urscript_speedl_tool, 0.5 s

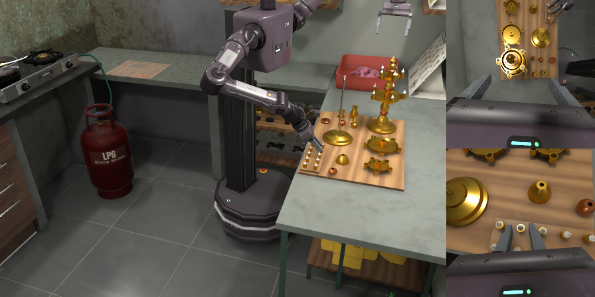R 380 932 1541, 61 79 -8, -13 0 -99, 30. L 724 528 1831, -16 93 -32, -89 0 46, 110. Base. Camera 1763, -2 51 86, 100 4 0

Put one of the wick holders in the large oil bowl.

speedl(in_tool([-0.008, 0.000, 0.020, 0.00, 0.00, 0.00]), a=5) # right
rq_move(255) # right
speedl(in_tool([0.000, 0.000, 0.000, 0.00, 0.00, 0.00]), a=5) # left
rq_move(0) # left
set_base([0.000, 0.000, 0.000])
